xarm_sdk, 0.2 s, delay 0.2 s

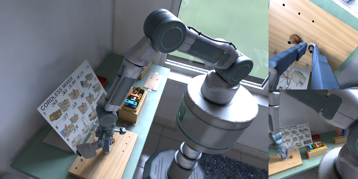R 498 294 840, -1 1 -100, -4 100 1, 21. Base. Camera 351 767 1661, 8 -75 -66, -97 -20 10
arm.set_servo_cartesian([497.6, 293.8, 840.5, 179.3, -0.4, -177.5])
arm.set_gripper_position(197)
base.move(0.0, 0.0, 0.0)

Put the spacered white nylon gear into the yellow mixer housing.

arm.set_servo_cartesian([497.6, 293.0, 839.7, 179.3, -0.6, -177.5])
arm.set_gripper_position(75)
base.move(0.1, -0.1, 0.0)
